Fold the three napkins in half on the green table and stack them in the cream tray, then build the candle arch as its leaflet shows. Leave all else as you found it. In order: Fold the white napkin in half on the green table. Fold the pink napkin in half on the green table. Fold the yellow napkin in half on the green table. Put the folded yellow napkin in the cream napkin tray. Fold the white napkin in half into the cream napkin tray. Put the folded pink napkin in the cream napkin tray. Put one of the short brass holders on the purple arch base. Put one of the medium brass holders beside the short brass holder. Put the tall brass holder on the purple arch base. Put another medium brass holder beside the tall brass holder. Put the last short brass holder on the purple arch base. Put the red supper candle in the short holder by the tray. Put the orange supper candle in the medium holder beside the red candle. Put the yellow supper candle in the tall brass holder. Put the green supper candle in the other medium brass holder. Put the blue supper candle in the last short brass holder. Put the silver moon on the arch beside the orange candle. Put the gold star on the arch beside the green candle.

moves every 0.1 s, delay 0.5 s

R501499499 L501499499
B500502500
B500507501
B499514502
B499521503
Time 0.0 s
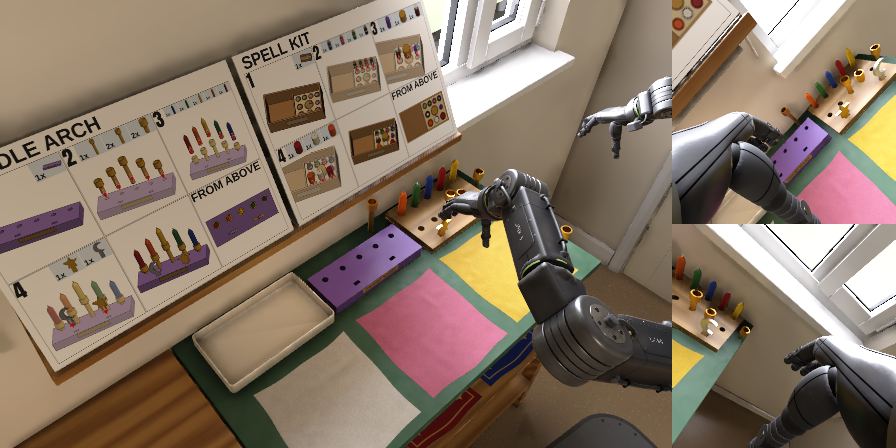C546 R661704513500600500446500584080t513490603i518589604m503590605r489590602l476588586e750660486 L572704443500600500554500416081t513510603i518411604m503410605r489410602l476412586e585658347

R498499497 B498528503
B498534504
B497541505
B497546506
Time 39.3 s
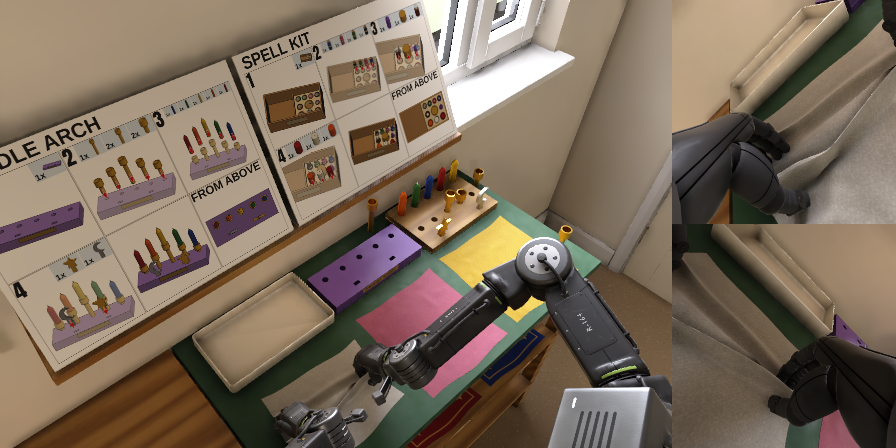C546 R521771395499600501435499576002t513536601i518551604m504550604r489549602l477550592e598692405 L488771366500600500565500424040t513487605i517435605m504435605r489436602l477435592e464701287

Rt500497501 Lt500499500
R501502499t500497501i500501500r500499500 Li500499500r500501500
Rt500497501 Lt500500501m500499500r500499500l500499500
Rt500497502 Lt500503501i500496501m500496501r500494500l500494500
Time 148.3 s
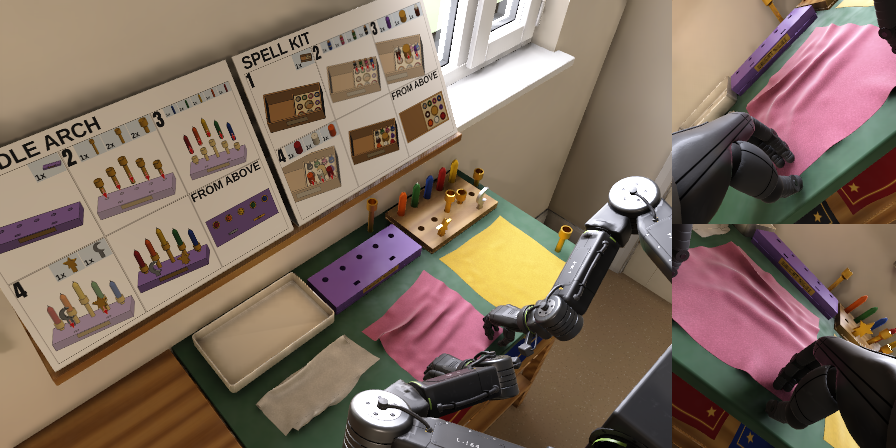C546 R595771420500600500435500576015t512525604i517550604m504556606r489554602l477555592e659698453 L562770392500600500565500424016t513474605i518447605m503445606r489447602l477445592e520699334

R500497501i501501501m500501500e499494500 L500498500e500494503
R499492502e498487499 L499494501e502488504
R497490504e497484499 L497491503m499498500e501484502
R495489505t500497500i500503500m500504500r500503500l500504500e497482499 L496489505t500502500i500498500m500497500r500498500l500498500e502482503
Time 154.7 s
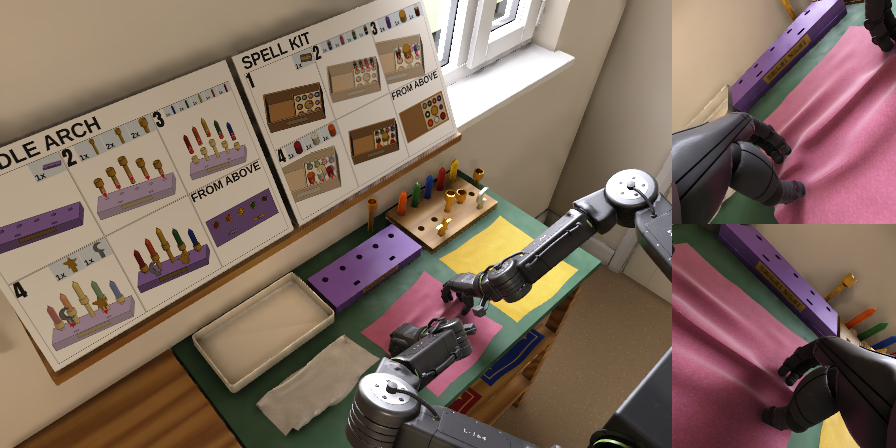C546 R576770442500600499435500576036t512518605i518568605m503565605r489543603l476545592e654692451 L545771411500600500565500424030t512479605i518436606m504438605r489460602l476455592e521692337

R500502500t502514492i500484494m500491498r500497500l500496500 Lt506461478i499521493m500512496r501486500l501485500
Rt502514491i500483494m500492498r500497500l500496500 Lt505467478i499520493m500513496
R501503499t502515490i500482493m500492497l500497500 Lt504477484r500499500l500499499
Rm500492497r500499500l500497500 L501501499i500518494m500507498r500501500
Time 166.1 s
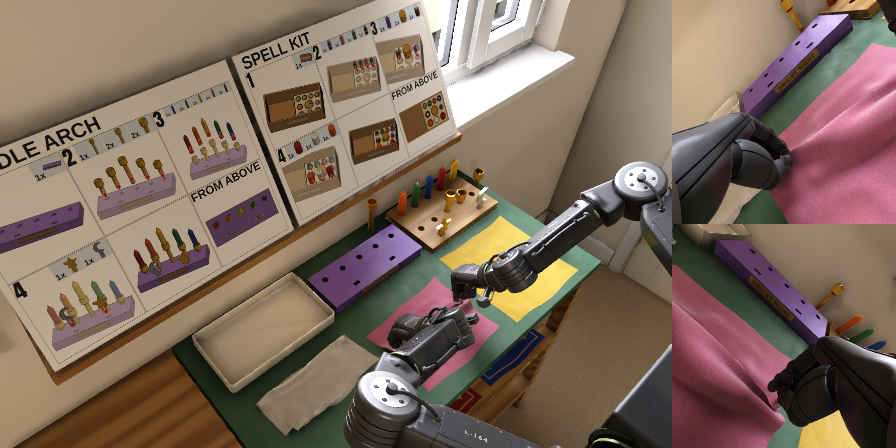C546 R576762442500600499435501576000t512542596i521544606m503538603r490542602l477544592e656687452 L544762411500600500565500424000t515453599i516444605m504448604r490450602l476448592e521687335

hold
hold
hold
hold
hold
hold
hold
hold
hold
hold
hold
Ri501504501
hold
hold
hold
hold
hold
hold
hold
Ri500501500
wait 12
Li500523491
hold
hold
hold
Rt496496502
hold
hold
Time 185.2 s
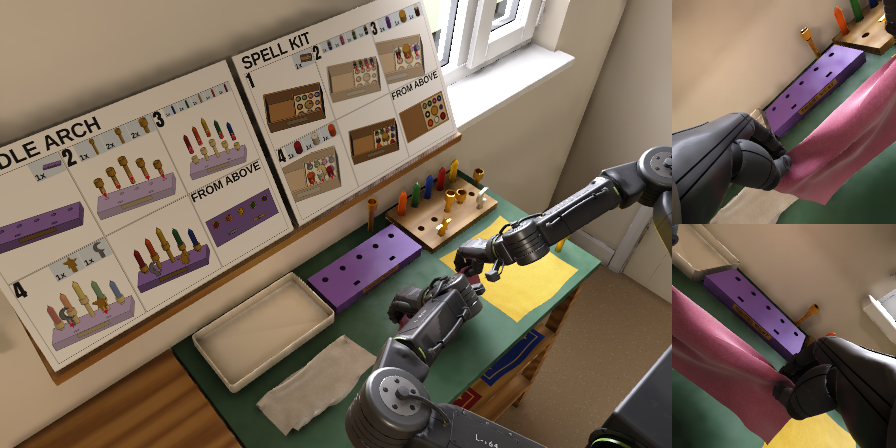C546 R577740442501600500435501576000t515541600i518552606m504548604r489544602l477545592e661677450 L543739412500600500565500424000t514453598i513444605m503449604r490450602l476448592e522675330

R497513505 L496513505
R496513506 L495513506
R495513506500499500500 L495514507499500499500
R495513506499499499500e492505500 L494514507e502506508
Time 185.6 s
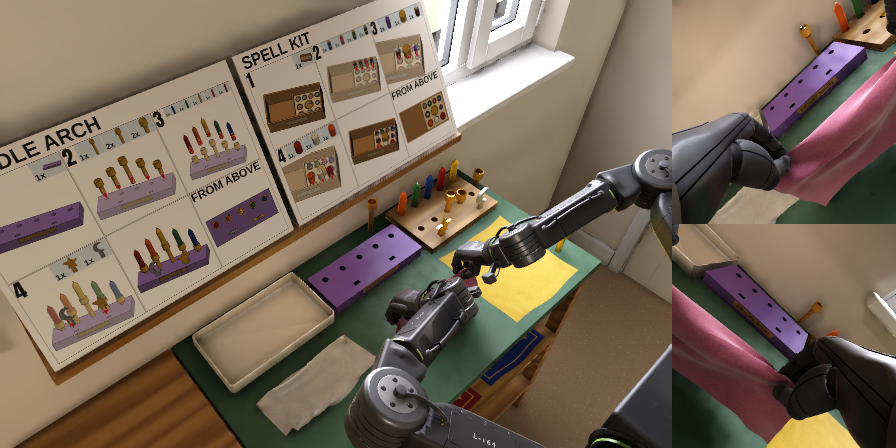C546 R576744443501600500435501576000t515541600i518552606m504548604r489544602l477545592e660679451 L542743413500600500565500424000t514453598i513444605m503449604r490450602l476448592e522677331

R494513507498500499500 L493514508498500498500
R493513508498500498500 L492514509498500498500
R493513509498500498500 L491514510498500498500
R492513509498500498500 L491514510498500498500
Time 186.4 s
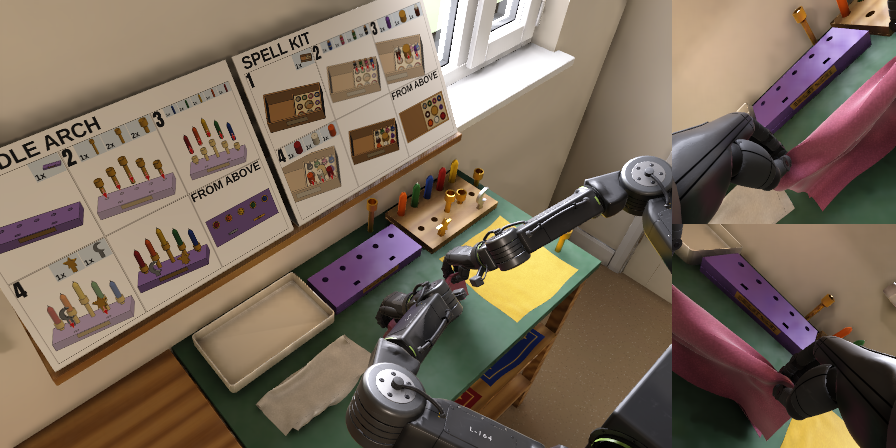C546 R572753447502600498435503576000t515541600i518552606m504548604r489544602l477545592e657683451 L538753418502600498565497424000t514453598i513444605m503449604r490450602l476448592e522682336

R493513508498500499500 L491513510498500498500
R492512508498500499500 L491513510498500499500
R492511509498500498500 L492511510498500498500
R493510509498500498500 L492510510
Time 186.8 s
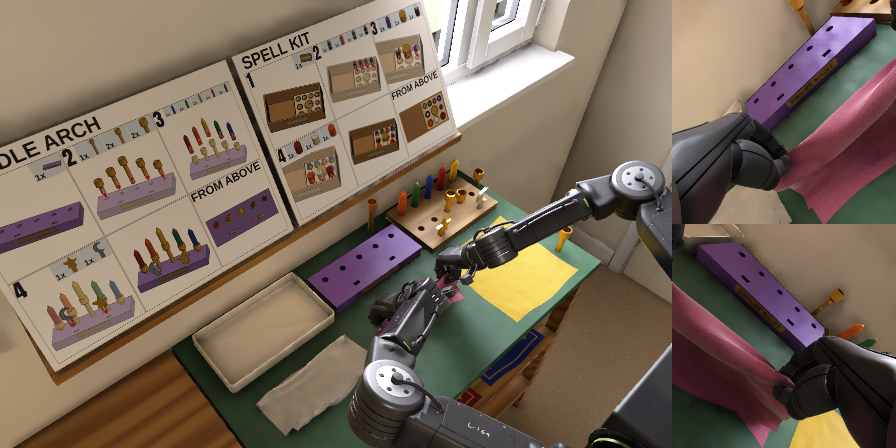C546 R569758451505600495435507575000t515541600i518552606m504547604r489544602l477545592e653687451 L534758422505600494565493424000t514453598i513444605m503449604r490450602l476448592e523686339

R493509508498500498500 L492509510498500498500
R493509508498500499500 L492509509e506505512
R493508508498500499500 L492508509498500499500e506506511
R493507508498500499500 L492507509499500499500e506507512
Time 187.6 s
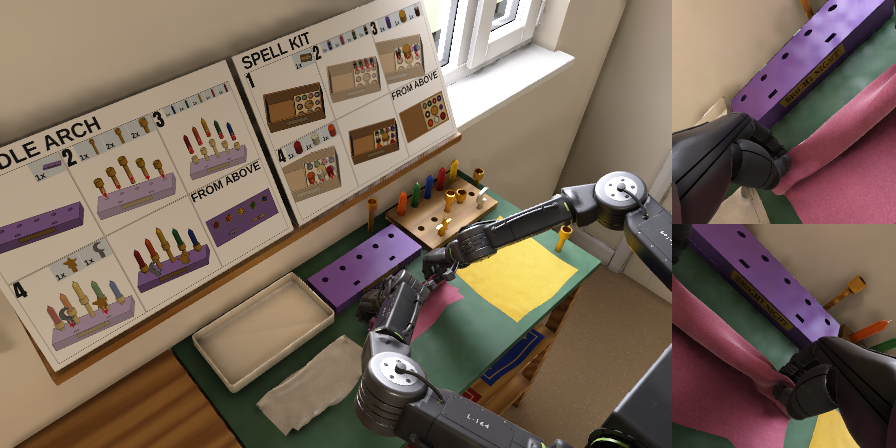C546 R564766457509599489435514575000t515541600i518552606m504547604r489544602l477545592e647693449 L528766429509599489564486425000t514452598i513444605m503449604r490450602l476448592e526691346

hold
hold
L501499499
hold
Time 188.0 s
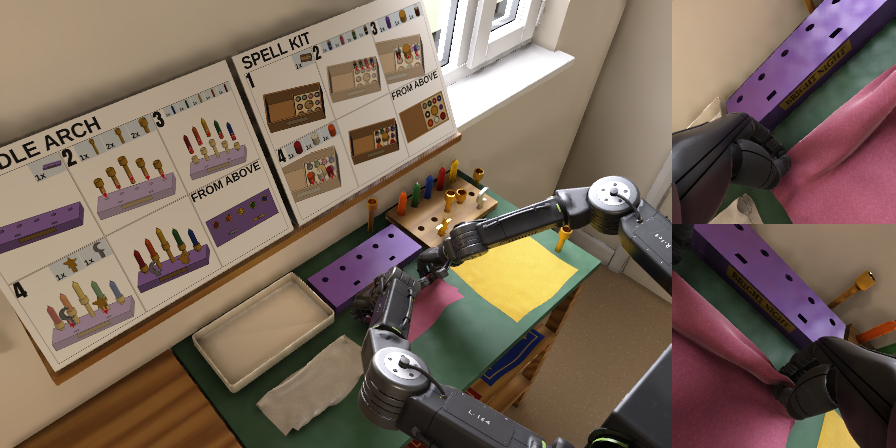C546 R562768459511599487435516574000t515541600i518552606m504547604r489544602l477545592e645694449 L526768432510599488564484425000t514452598i513444605m503449604r490450602l476448592e527693349

R501499499t503525484i499476490m500491496l500501500 Lt504481486i504522492m500507497
R501499499500501499500t501511495i499485495m500496498r500503500l499504500 L501500499500499500500t501495497i504516496m500505499
Rt498491503i500497499m500504501r500508500l498509500 L501500500t498515504i502506499m500499501r500497500l500497500
R500499500t498485504i501502499m500507501r500508500l499509500 Lt496522506i499503500m500496502r500496500
R500498501t498483504r500507500 L500499501499500500500t495526506i499499500m500494502r500494500l501495500
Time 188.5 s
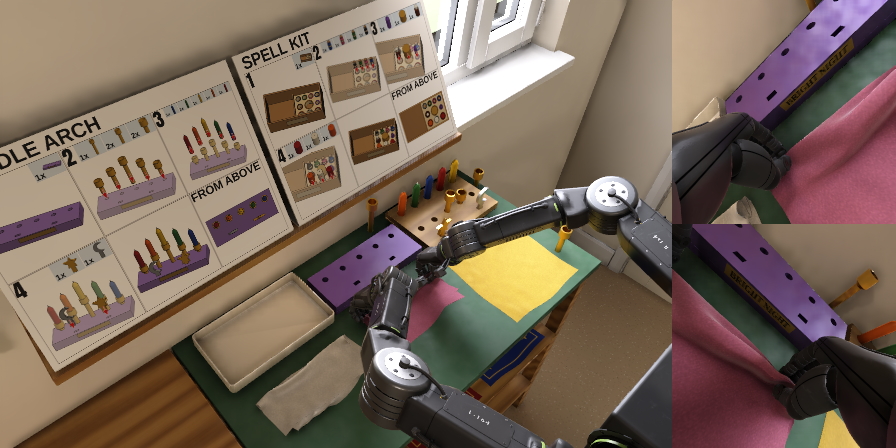C546 R561769460511599487435517574000t515541600i518552606m504547604r489544602l477545592e643694448 L525768432511599487564483425000t514452598i513444605m503449604r490450602l476448592e527694349

R499498501t499486502i500507500m500507500r500507500l501506500 L499498501t498518503i500496501m500494501r500495500l501496500
R499498501t500494500i500503500m500503500r500504500l501503500 L499498502t499508501i500496500r500496500l500496500
R499498502t500495500i500506500m500505500r500506500l501506500 L499498502t500503500i500495500m500496500r500496500l500495500
R499498502i500503500r500503500 L499498502
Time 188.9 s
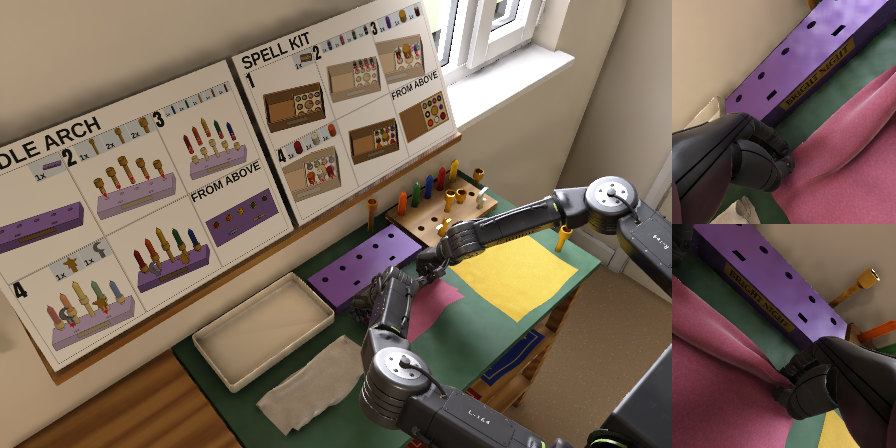C546 R561769460512598487436518575000t514537602i517550605m503549605r489549602l476551592e643694448 L526769432511599487565483426000t515459600i518447605m503449604r490448602l476446592e527695349

R499497502t500495500i500505500m500505500r500505500l500505500 L499497501t500503500i500496500m500496500r500496500l500496500
R499496501501500501500i500504500m500504500l500504500 L499495501501500500500i500497500r500497500l500497500
R499494501t500497500r500503500 L498493501502500501500t500503500m500497500r500497500
R499491501503500502500t500497500i500503500m500503500r500503500l500503500 L498490501503500502500t501503500i500498500m500497500r500497500l500497500
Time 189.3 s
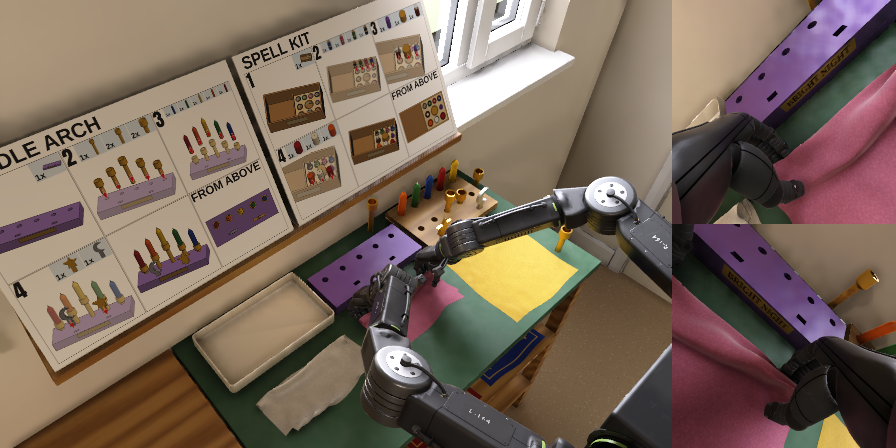C546 R561768460512598487436518575021t512522605i518556605m503556605r489556602l477557592e642694448 L525768433511598486565482426024t512480605i517443605m503443606r490442602l477441592e528695350

R499487501504500503500 L499488501503500503500i500498500r500498500l500498500
R500485500504500504500t500497500i500503500m500503500r500503500l500503500 L500485500504500503500t500503500i500497500m500497500r500497500l500497500
R500483499504500504500 L501483499504500504500e498489495
R502482498504500504500t500495500i500504500m500504500r500505500l500504500 L502481498505500504500t500504500i500496500m500496500r500496500l500496500e498487496
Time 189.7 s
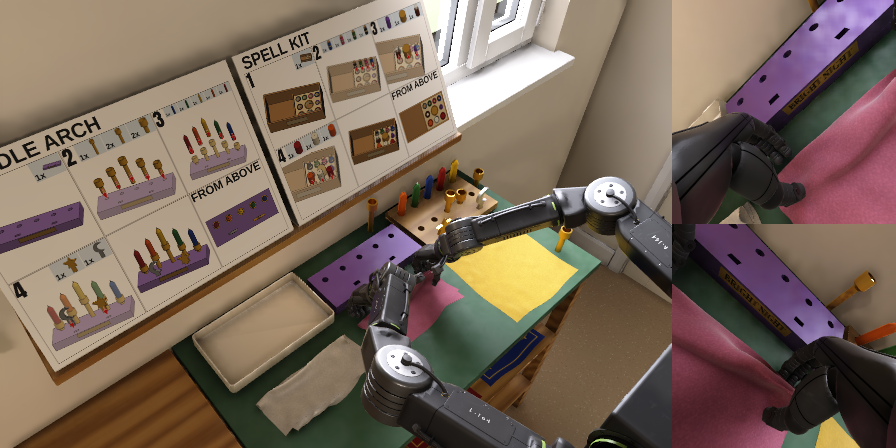C546 R560767461511599487436517575031t512517605i518562605m503562605r489562602l477564592e642694448 L524768434511598487565483426032t512483605i517438605m503439606r489438602l477436592e528695351

R504480495505500504500r500504500l500504500 L504480495505500504500t500504500i500496500r500496500l500496500
R507480492505500504500t501496500i500504500m500504500r500504500l500504500 L507481492505500504500t500504500i500496500m500497500
R510480489505500504500t501496500i500504500m500504500r500504500l500503500 L510480489504500504500t500505500i500496500m500496500r500496500l500496500
R512482486504500503500t500496500i500504500m500504500r500504500l500503500 L512482486504500503500i500496500m500496500r500496500
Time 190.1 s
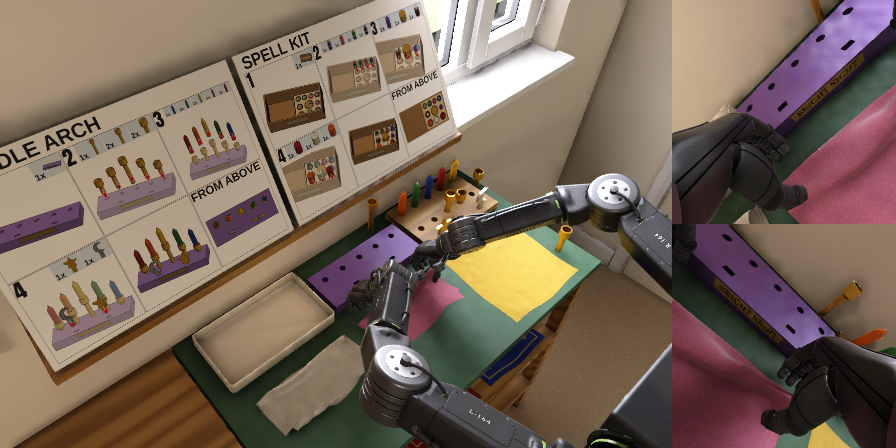C546 R560763462507599491435511576038t512514605i518565605m503565605r489565602l477567592e644691448 L524763435507599491565488425038t513486605i517435605m503435606r489434602l477433592e527692349

R513484485503500503500t500495500i500505500m500505500r500505500l500504499 L513484484503500503500t500505500i500495500m500495500r500495500l501497500
R512489486 L512489486
R508493491501500501500 L507494491501500501500l500498500
L504498496
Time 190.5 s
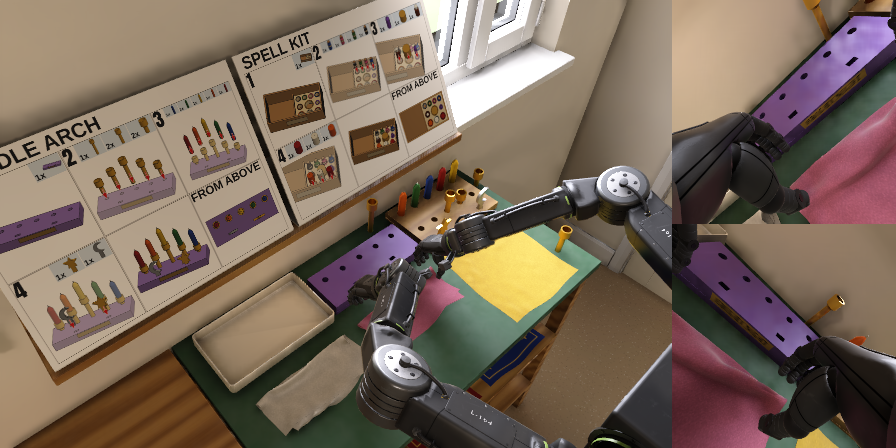C546 R561757461503600497435505576046t513510605i518569605m503569605r489570602l477572592e646688449 L525757433503600496565495425046t512490605i518431605m503431606r489431602l477429592e526688347

hold
hold
hold
hold
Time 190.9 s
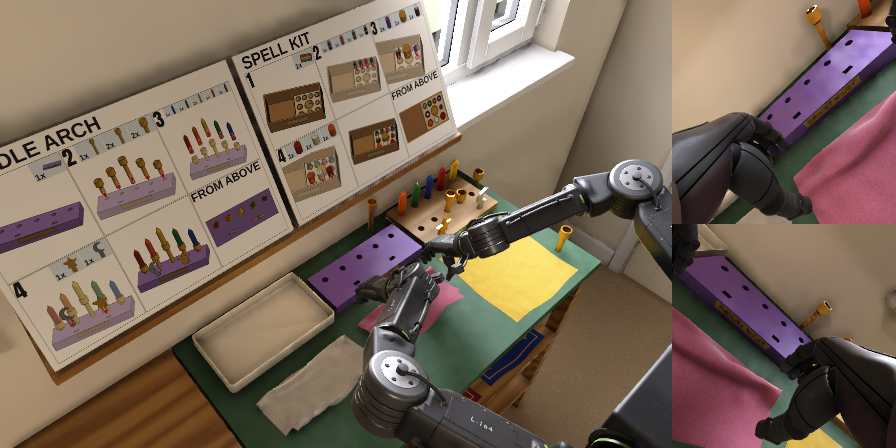C546 R564752456500600500435500576057t513505605i518574605m503574605r489575602l476576591e651685450 L529753429500600500566500424056t512495605i518426605m503426606r489426602l477425592e524684342

B500497500
R500500499 B500489500
R501500500 L501499500 B500476500
B500464501
B501453501
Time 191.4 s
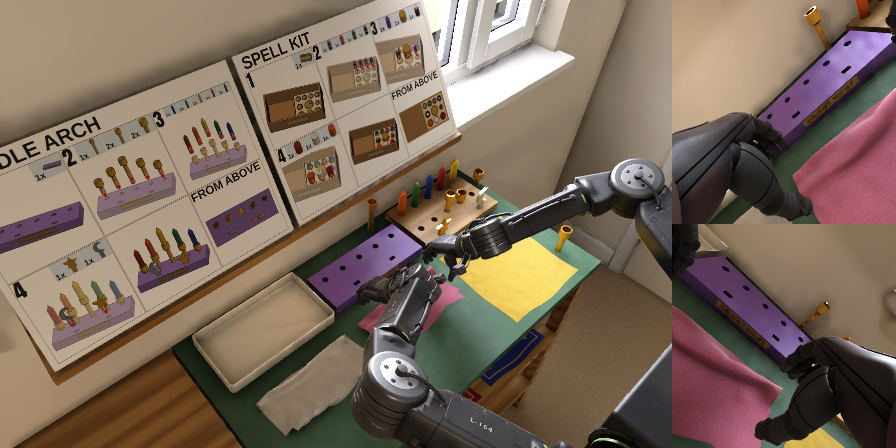C546 R565752456500600500435500576057t513504605i518574605m503575605r489575602l476576591e652684450 L529752429500600500566500425057t512496605i518426605m503426606r489425602l477425592e524684341

B501444500
B500438500
B500434501
B501434501
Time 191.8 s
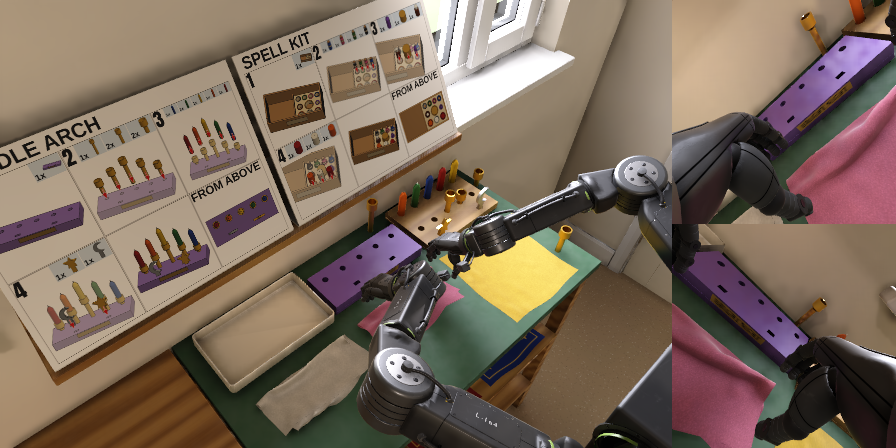C546 R569752459501600501435500576057t513504605i518574605m503575605r489575602l476576591e655684453 L533753432500600500566500425057t512496605i518426605m503426606r489425602l477425592e527684344

B501436501
B500440501
B500447501
B500457500
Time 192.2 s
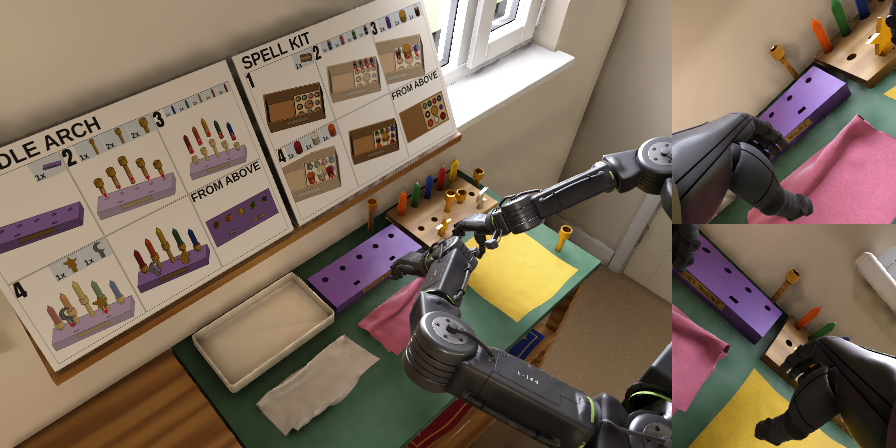C546 R587753476500600500435500576057t513504605i518574605m503575605r489575602l476576591e672684468 L552753448500600500566500425057t512496605i518426605m503426606r489425602l477425592e544684359

B501468500
B500480500
hold
hold
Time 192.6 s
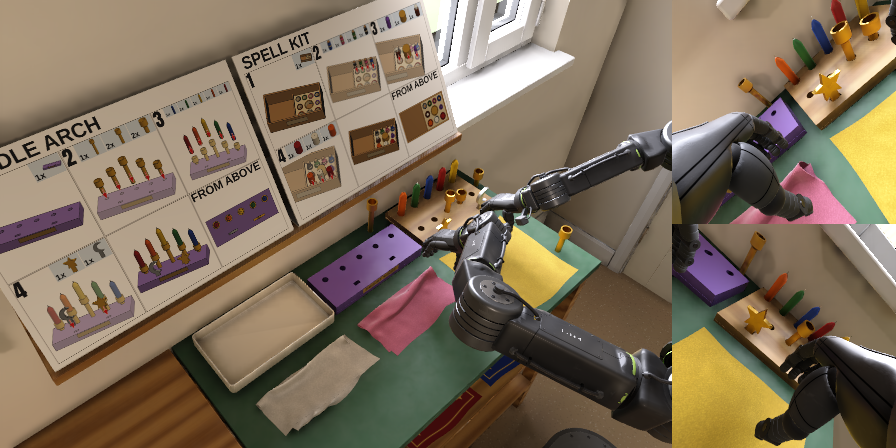C546 R607753493500600500435500576057t513504605i518574605m503575605r489575602l476576591e692684485 L571753465500600500566500425057t512496605i518426605m503426606r489425602l477425592e564684376

hold
hold
hold
hold
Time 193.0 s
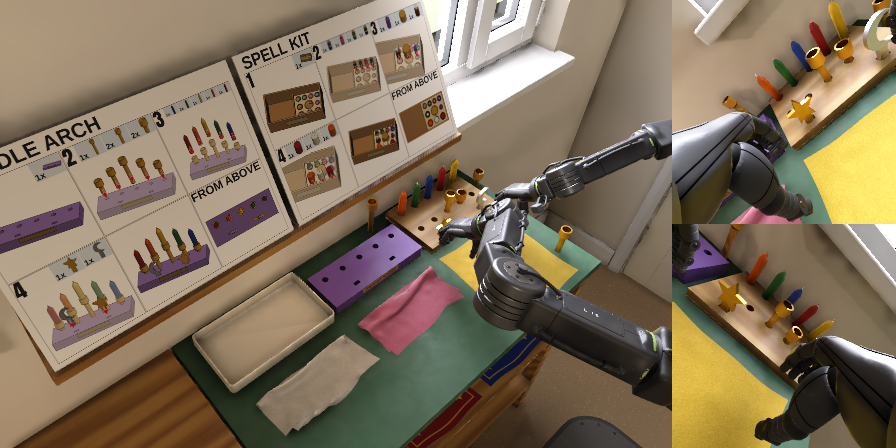C546 R616753501500600500435500576057t513504605i518574605m503575605r489575602l476576591e702684495 L580752473500600500566500425057t512496605i518426605m503426606r489425602l477425592e575684385

hold
hold
R503502496t500499500i500501500m500501500r500501500l500501500 L504502496t500502500i500498500m500498500r500498500l500497499
R506504494t500497500i500503500m500503500r500503500l500503499 L507504494t500503500i500497500m500496500r500497500l500496498
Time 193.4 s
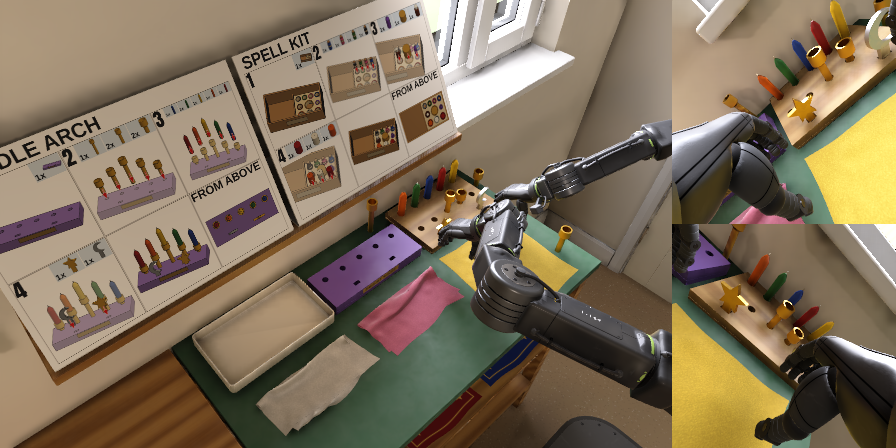C546 R615752500500600500435500576057t513504605i518574605m503575605r489575602l476576591e702684495 L580752473500600500566500425057t512496605i518426605m503426606r489425602l477425592e575684385

R508507492t500497500 L510506492r500497500
R509508490 L511507491
R509508489 L512508490
R510509488 L513509489
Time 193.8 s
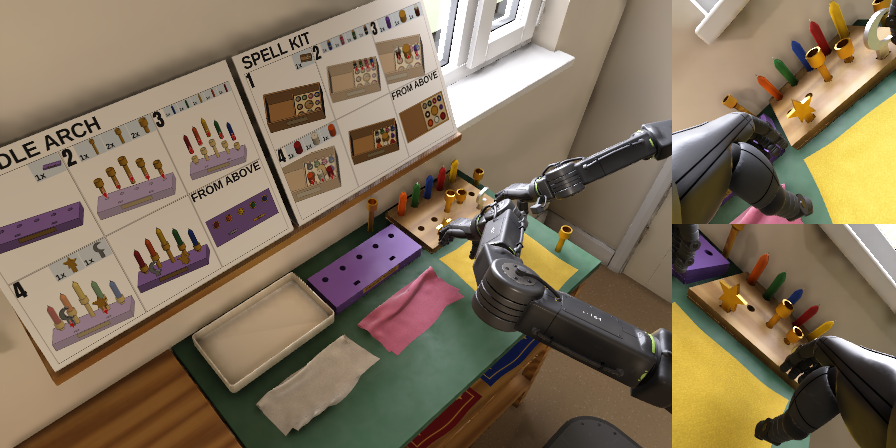C546 R615752500500600500435500576057t513504605i518574605m503575605r489575602l476576591e703684495 L580752473500600500566500425057t512496605i518426605m503426606r489425602l477425592e575684385

R510509489 L514509489
R511510488 L514509488500501500500
R511510488 L515510488
R511511487 L515511487
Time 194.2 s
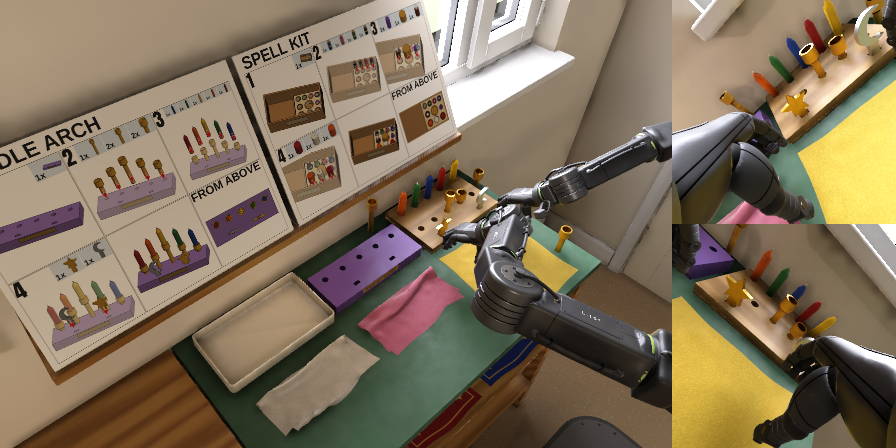C546 R618755498500600500435500576063t513502605i518577605m503577605r489578602l476579590e704685495 L583755470500600500566500425063t512498605i518423605m503422606r489422602l478424591e575685385

R511511488 L515511488e500504501
R510512489e501504501 L514511488e500503501
R509512489 L512511490
R508512490 L511512490
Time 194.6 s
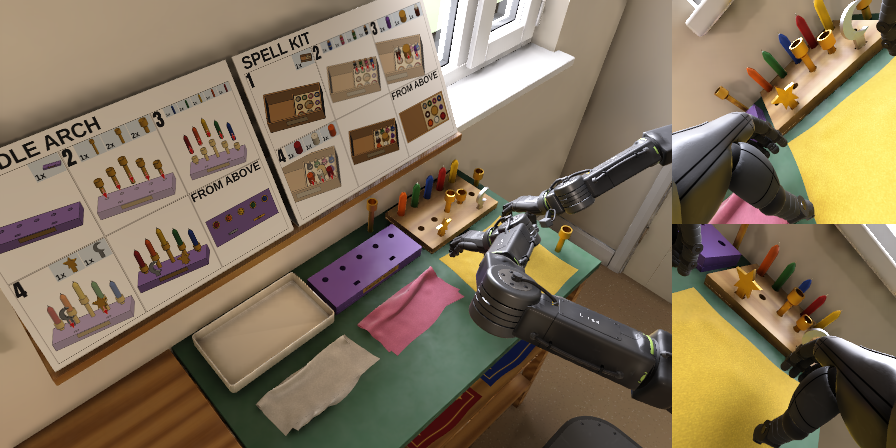C546 R621758494500600500435500576063t513501605i518577605m503577605r489578602l476579590e705687496 L587758467500600500566500425063t512498605i518423605m503422606r489422602l478424591e574686384

R508512491 L509512491
R507512492 L509513492
R506512493 L507513493
R505511494 L506512494
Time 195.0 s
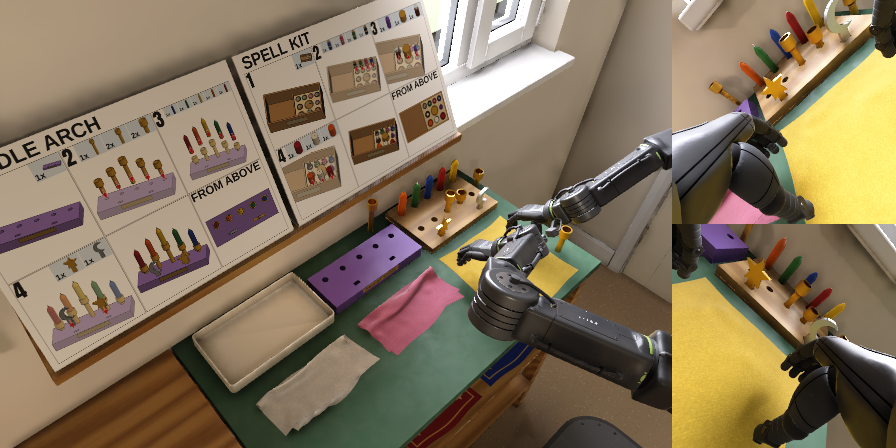C546 R624762490500600500435500576063t513501605i518577605m503577605r489578602l476579590e706689496 L592762463500600500565500424063t512498605i518423605m503422606r489422602l478424591e574688383

L504508496
R502504498
hold
hold
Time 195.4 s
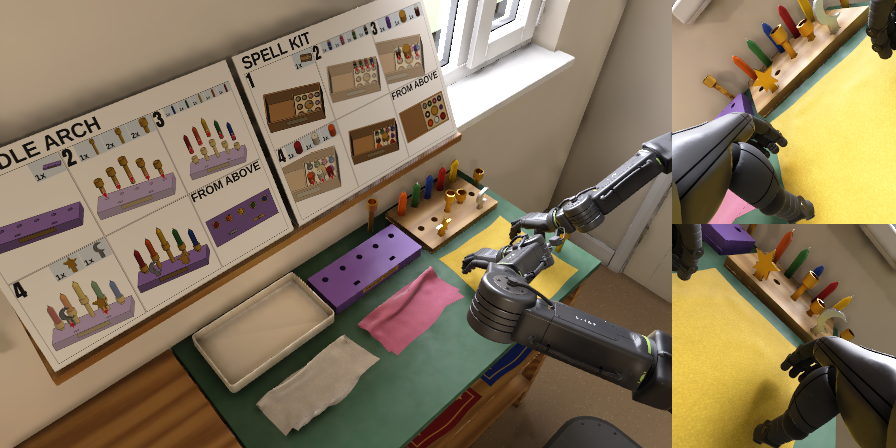C546 R627767487500600500435500576063t513501605i518577605m503577605r489578602l476579590e706691497 L595767460500600500565500424063t512498605i518423605m503422606r489422602l478424591e574691384

hold
L500500499
R501500499
R501501499 L500502499
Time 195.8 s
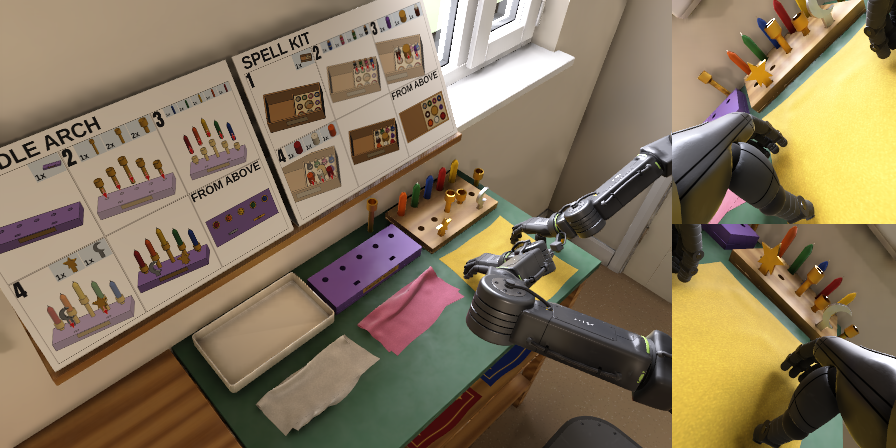C546 R628769486500600500435500576063t513501605i518577605m503577605r489578602l476579590e706693497 L596769459500600500565500424063t512498605i518423605m503422606r489422602l478424591e574692384

R501503499 L500502499
R500503500 L501503499
R500503500 L501503499
R500503499 L501503499
R501503499 L500503499
R501503499t500502500i500498500m500498500r500497500l501498501 L500503499t500499500i500502500m500502500r500503500l499499500
R501503499t500504500i500496500m500499500r500493500l501494502 Lt500496500m500501499r500506500l499502500
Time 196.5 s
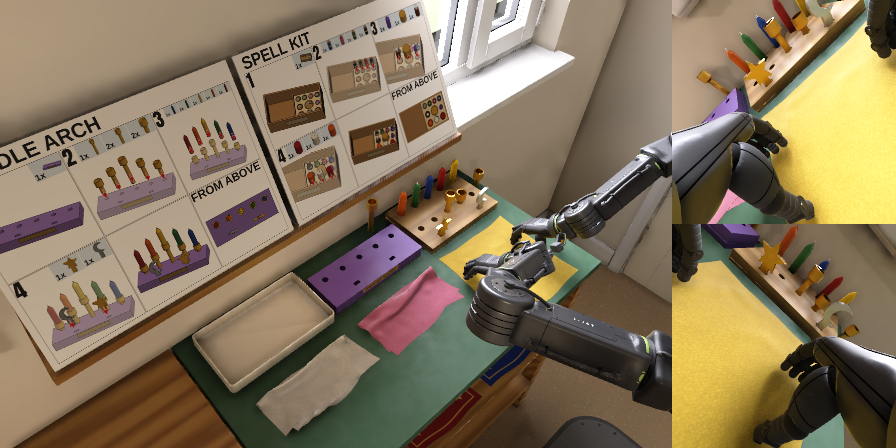C546 R628769486500600500435500576063t513501605i518577605m503577605r489578602l476579590e706693497 L596769459500600500565500424063t512498605i518423605m503422606r489422602l478424591e573693384

R501504499t501516500i500490501m500495500 Lt501482499i500510500m500505499
Rt501529497i499485500m500491500r500495500l500495501 Lt501500500i500501500m500501500r500501500l500499500
R501503500t502530496i499486499m501489499l500497500 L500502500t501485499i500508500m500506500r500503500l500503500
R500503501t502522497i500489499r500496500l500496500 Lt502474495i500514498m500510499r500506500l500506500
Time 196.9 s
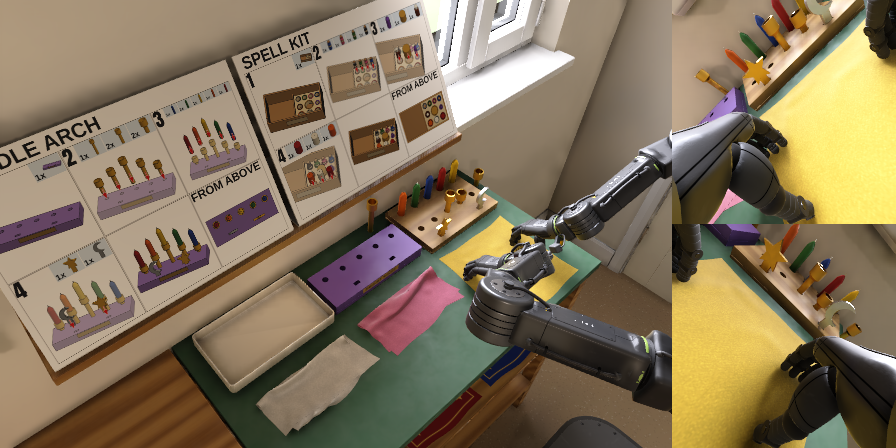C546 R628771486500600500435500576063t513501605i518577605m503578605r489578602l476579590e706694497 L596771459500600500565500424063t512498605i518423605m503422606r489422602l478424591e574694384

Rt501511497i500490498m500491499r500491500l500491500 L500503501t501481498i500511499m500508500
Rt499499500i500491499m500492500r500488500l500488500 Lt501488498i500509499m500507500r500508500l500507500
Rt499496501i500493499l499492500 Li500506500m500506500r500508500l500508500
Rt499492502i500498500m500501501r500498500l500499500 L502502498t499505501i500502500m500502500r500503500l500503501
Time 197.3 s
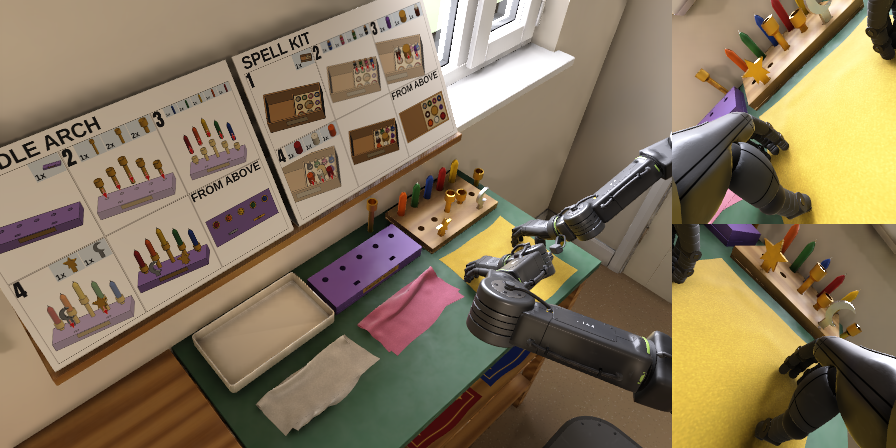C546 R628771486500600500435500576052t512507605i518570606m503574605r489571602l477573592e706694497 L596771459500600500565500424053t513492605i518429605m503425605r489427602l477425591e574694384

Rt499486502i500505501m500508501r500508500l500506500 Lt499513502i500495501m500497501r500495500l500494501
Rt500482502i500509501m500511501r500512500l500513500 Lt499518502i500491501m500493501r500489500l500490500
Rt500483501i500509500m500510500r500511500l500510500 Lt499516501i500491500m500493501l501494499
Rt500485500i500510500m500508500r500507500 Lt500515500i500491500m501494500l500496499
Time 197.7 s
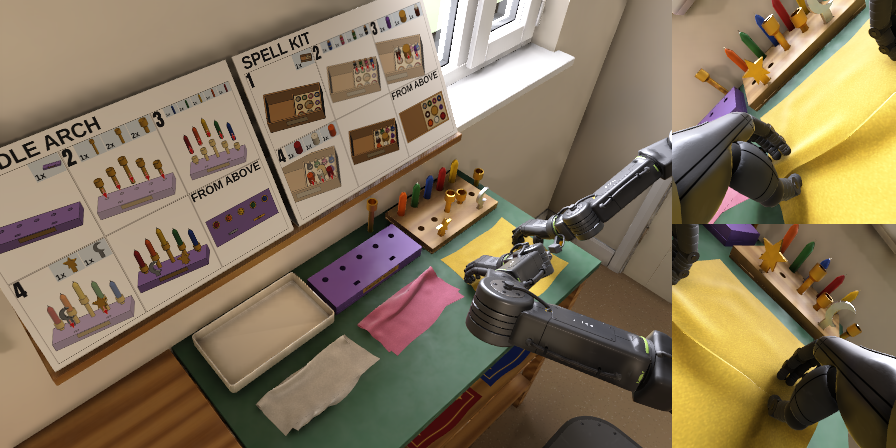C546 R627771487499600501435499576021t514529602i517562605m504562604r489562602l477563592e706694497 L596771460500600500565500424026t514474603i518437605m503433604r489434602l477432592e574694384

Rt500486500i500508500l500503499 Lt500514500i501492500m501495500
Rt500485500i500506500 Lt500514500i500498500l500498500
R501502499t500489500 Lt500513500m500495501
Lt500511499i500502500
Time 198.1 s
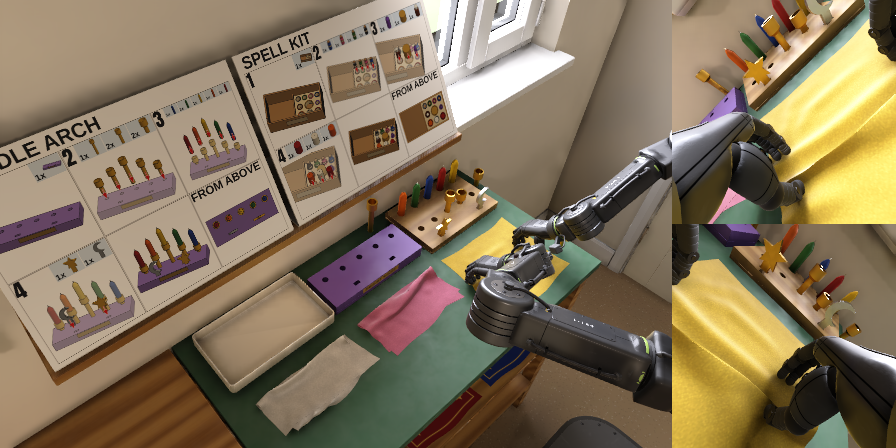C546 R628771486499600501435499576035t513518604i517565605m504567605r489566602l477567592e706694497 L596771459499600501565501424036t513482604i517435605m503432605r489432602l477430593e574694384

Rt500501500i501500500m500498501r500497500l500497500 Lt500501500m500501501r500503500l500503500
Rt500505500i500498500m500496500 L500502499i500504500m500503500
Rt500506500 Lt500494500r500502500
Rt500506500 Lt500495500
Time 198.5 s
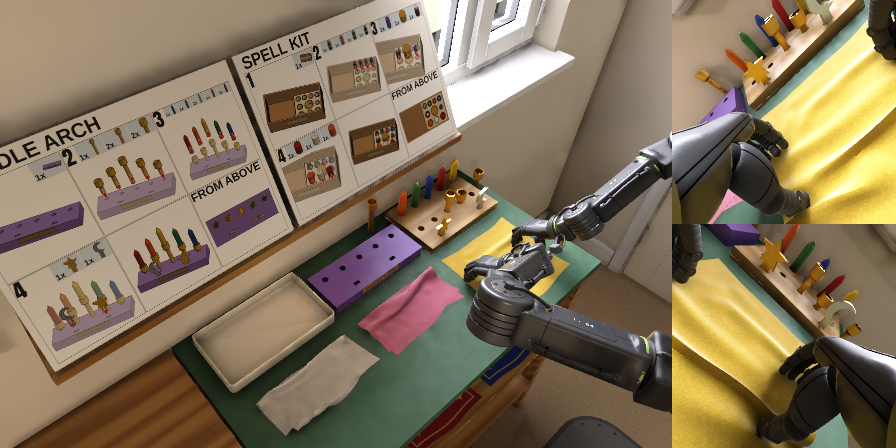C546 R628771486500600500435499576054t513505604i517571605m504573605r489573602l476574592e706694497 L596771459500600500565500424052t513492605i518426606m504428605r489428602l477426592e574694384

R501503499t500506500 Lt500495500
Rt500510500i500495500r500497500l500497500 L501503499t500498500i500501500m500500501r500502500l500502500
R501502499t501526497i500486498m500493499r500495500l500495500 Lt501481499i500510500m500505500r500504500l500504500
Rt503540490i500478496m500488498 Lt502465494i500518498m500510499
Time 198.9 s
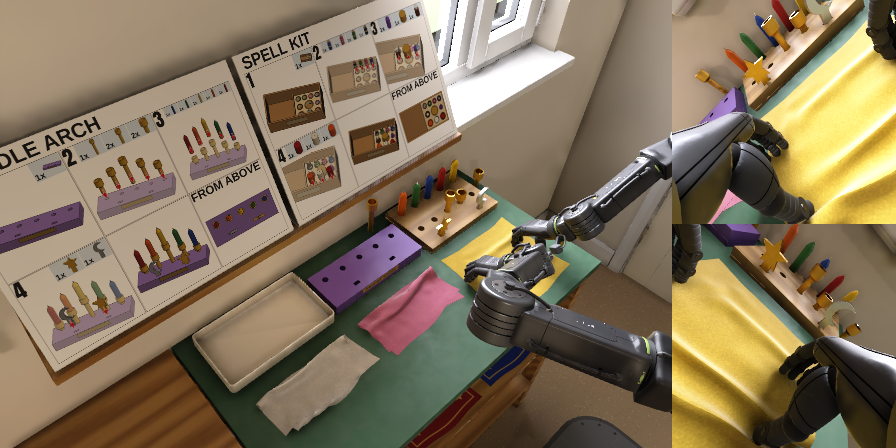C546 R628771486500600501435499576058t513501604i518571605m504573605r489570602l476572592e706694497 L596771459499600500565501424058t513498604i518427605m504428605r489430602l477428592e574694384

Rt504542487i500477495m500487498r500495500l500495500 L500502499t504455486i499524495m500515497r500503500l500503500
Rt499488502i500509502m500501501r500501500l501502500 Lt504463485i499522494m500515497r500507500l500506500
Rm500504502 L501502498t501487494i500516496m500512498r500512500l500511500
R501499499m500506503r500503500 L501498499t499503503i500507499m500507500r500512500l500511500
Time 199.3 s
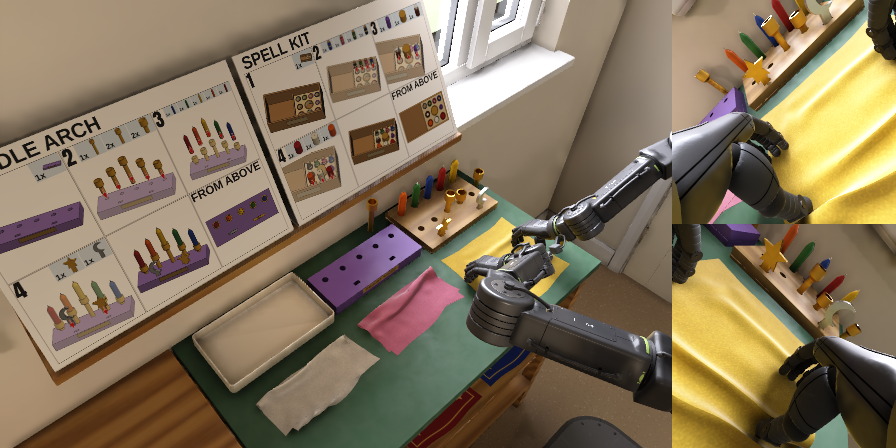C546 R628771486500600500435499576047t513509604i517567605m504570605r489567602l476568591e706694497 L596771459499600500565501424052t513494604i518430605m504428605r489432602l477431592e574694384

Rt500484502i500512501l500501500 Lt499502503i500509499m500504501r500509500l500509500
R500501500t500489501i500510500m500503501 L500499500t499499501i500510498m500504501r500506500l500506500
Rt500490501 Lt500496499i500510497m500504500r500505500l500505500
Rt500490501i500501500 Lt500495499i500510497m500504500r500504500l500504500
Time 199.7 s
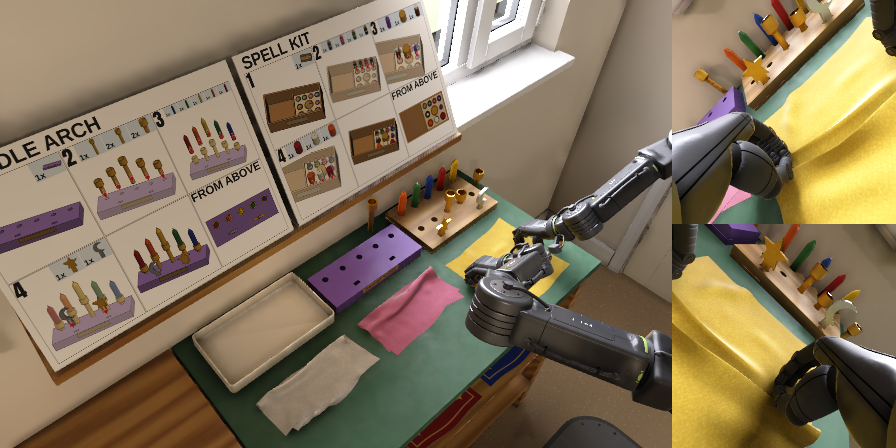C546 R627771487500600500435500576014t514531601i517554603m503563603r489565602l477567592e706694497 L596771460500600500565500424000t515456595i517447602m504444602r489438602l477436592e574694384

Rt500490500i500497500 Lt499498500i500509498r500503500l500503500
Rt501490500i500496500 Lt499502502i500506499m500502500r500503500l501503500
Rt501491500 Lt498504503m500502500r500503500l501503500
Lt498505503i500504499
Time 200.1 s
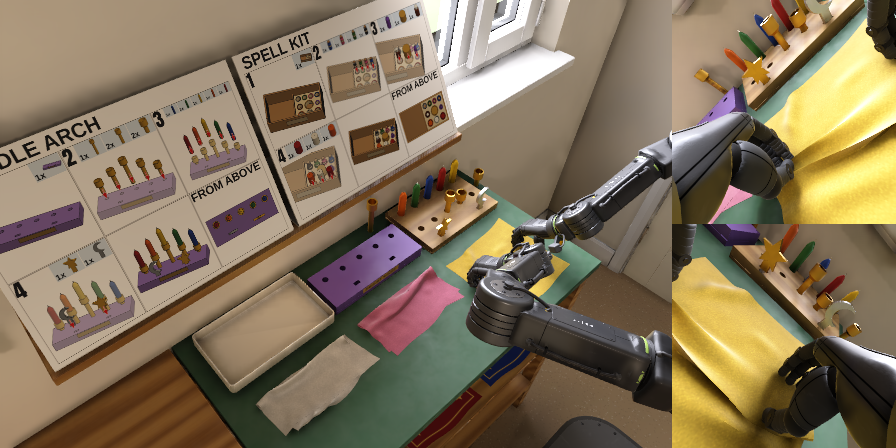C546 R627771487500600500435500576040t512516604i517570605m504566605r489567602l477569592e706694497 L596771459500600500565500424000t515459598i517450604m504450603r489450603l476448592e574694384

Rt500501500 Lt499505502r500502500l500502500
Rt500505500m499501500 L500501500m500501500r500502500l500502500
Rt500506500 Lt500503501i500500501m500501501
Rt500505500 Lt500503501i500499501m500500501
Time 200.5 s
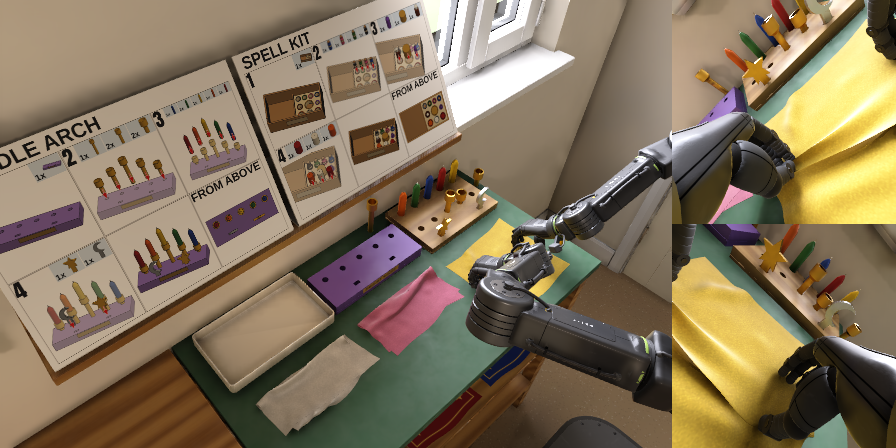C546 R627771487500600501435500576048t513507604i517567605m504568605r489567602l477569592e706694497 L596771459500600500565500424000t514461601i518451605m504452604r489454603l477452592e574694384

Rt500505500m500500501
Rt500505500 Lt500502501r500501500l500501500
Rt500505500
hold
Rt499503500m500499500 Lt500501500
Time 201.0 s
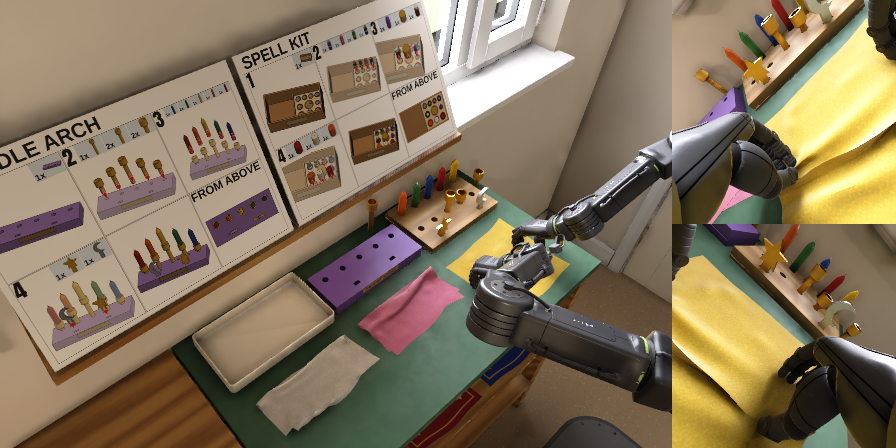C546 R627771486500600501435500576046t513509604i517567605m503568605r489567602l477569592e706694497 L596771459500600500565500424001t513467603i518454605m504453605r489457603l477455592e574694384

hold
Rr500499500l500499500
Rt500505500i500495500m500495500r500496500l500495500 Lr500499500l500499500
R501502500t500504500 L501502500t500502501i500497501m500498501r500496500l500496500
Rm500495500 Lt500503501i500495501m500497501r500493500l500495500
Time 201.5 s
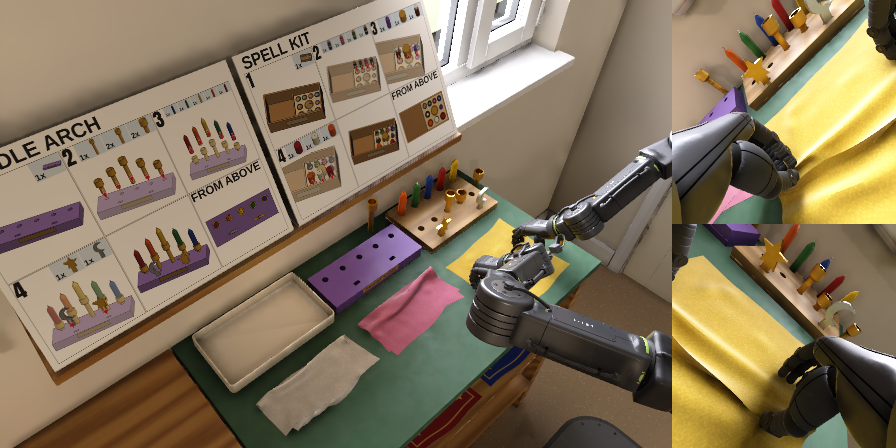C546 R627771486500600501435500576042t513513605i517567605m503568605r489567602l477569592e706694497 L596771459500600500565500424003t513469604i518454605m504453605r489458603l477456592e574694384

R501503500t501518497i500493499m500495499r500496500l500496500 Lr500493500l500493500
Rt503533489i500485496m500491497r500496500 Li500495501m500496501r500495500
Rt504539485i500483495m500489497r500496500l500497500 Lt500502501i500497501m500498501r500499500l500498500
Rt503530486i500484495m500489498r500495500l500495500 L500502500t500498499i500501500m500500501r500505500l500505500
Rt501508497i500491498m500494500r500494500l500494500 Lt501488496i500505498m500503499r500507500l500506500
R500501499t500500501i499494499r500494500l500494500 Lt503480492i500509496m500505498l500505500
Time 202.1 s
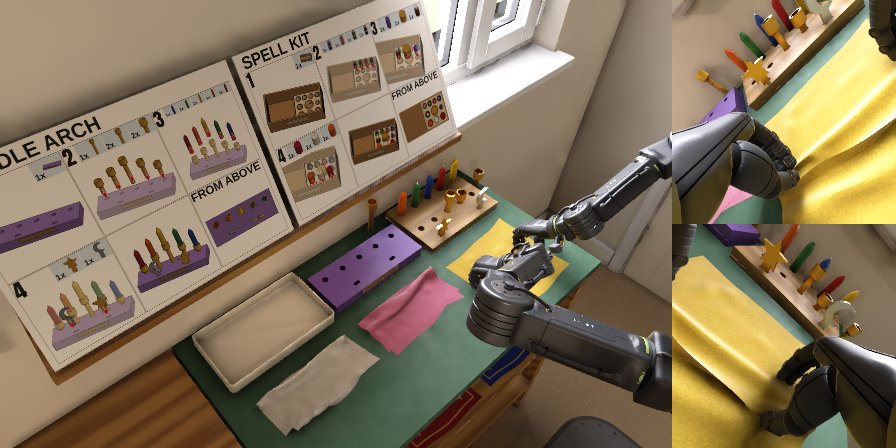C546 R627771487500600500435500576037t513513605i517562605m503565605r489563602l477564592e706694497 L596771459500600500565500424004t513469604i518453605m504452605r489453602l477452592e574694384

R500502499t500497503i499495500m500499501r500494500l500495500 Lt502482492i499509496m500505498
Rt499496503i500496500r500497500l500497500 Lt504477486i499514494m500507497
Rt499490505i500500501m500501501r500501500l500501500 L501502499t506473481i499518491m501509496l500501500
Rt499486504i500505501m500503501r500505500l500505500 Lr500501500
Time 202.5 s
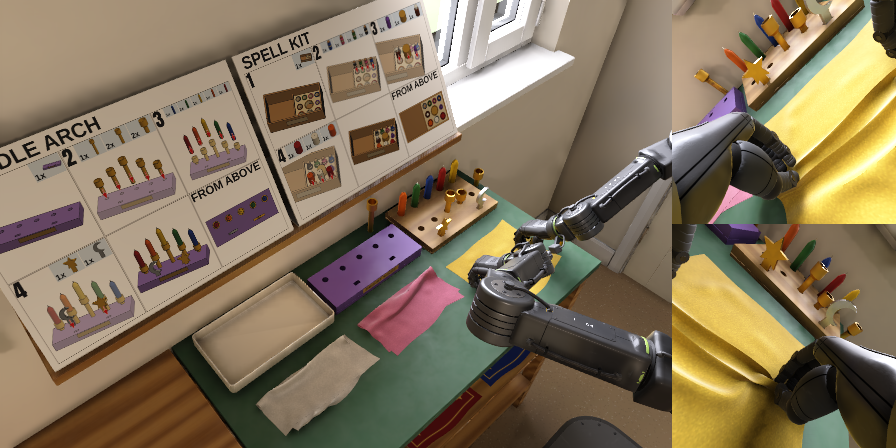C546 R628771487500600500435500576000t514542597i518552603m503554603r489557602l477558592e706695497 L596771460500600500565500424003t513468604i517453605m504452605r489453603l477451592e574694384

R501502498t499486503i500506501r500505500l500505500 Li501519490m501509496l500501500
R500500500500500500500t500491502i500507501m500504501 L501500500t502506505i501501502m499502502r500505500l500505500
Rt500492502i501507502 L501500500t501506505i501501501
Rt500492502i501507502m500504502 Lt501504504i501503501m499503501
